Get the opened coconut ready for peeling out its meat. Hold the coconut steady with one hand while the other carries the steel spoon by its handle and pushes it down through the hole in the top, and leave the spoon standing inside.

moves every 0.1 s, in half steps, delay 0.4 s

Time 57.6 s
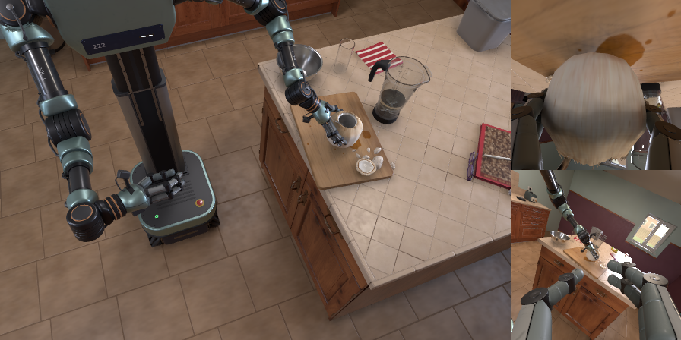C558 R452719374578514561559451436034t500473645i512525646m488525646e375718412 L588784466577563488515500599120t500568646i512432647m488430647e516714541

hold
hold
L496496503
hold
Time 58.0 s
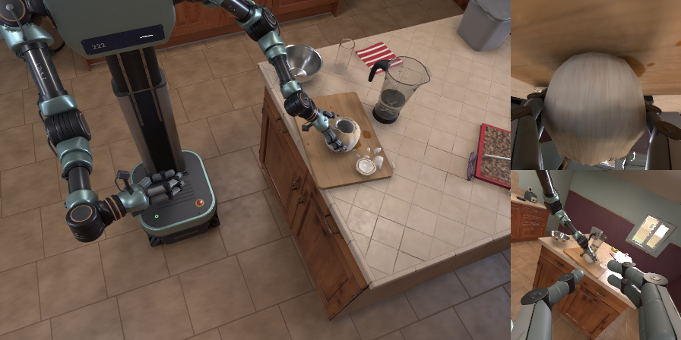C558 R452719374578514561559451435034t500473645i512525646m488525646e375718412 L589793467578563495506501600120t500568646i512432647m488430647e509724535

L496498503t500480504i500518504m500510503
Lt500498500i500502500m500501500
Lt500501500i500499500m500499500
Lt500503500i500498500m500498500
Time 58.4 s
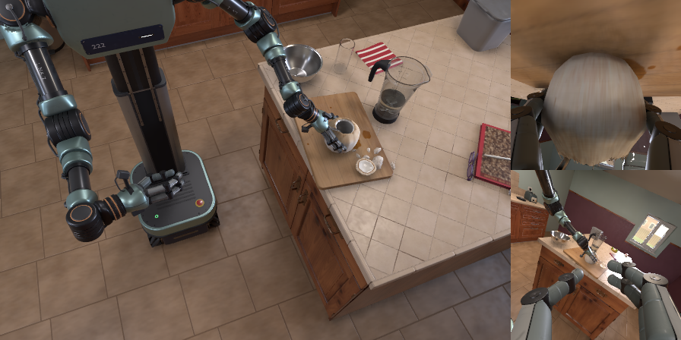C558 R452719374578514561559451435034t500473645i512525646m488525646e375718412 L588793466578563495506501600120t500568646i512432647m488430647e509725535

Lt500503500i500497500m500497500
Lt500507498i500494498m500494498
Lt500515493i500486493m500485492
Lt500516491i500485492m500486491
